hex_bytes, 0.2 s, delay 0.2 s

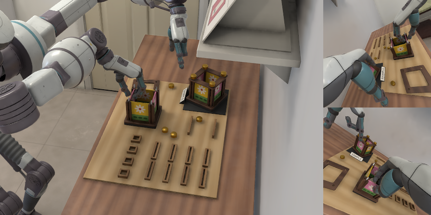R -111 992 1338, 7 100 0, 97 -7 -22, 11, tips 21 42 153, 33 74 154, 9 74 154. L 64 954 1534, -1 100 -1, -26 1 97, 81, tips 22 13 152, 21 -124 154, 9 -54 94. Base. Camera 1114, 0 62 78, 100 0 0

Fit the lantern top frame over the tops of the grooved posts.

64C7E077A825800714E848008008008008008008008008008BD7D489D7F481285E8238017BF8068028597F6800800800800800800
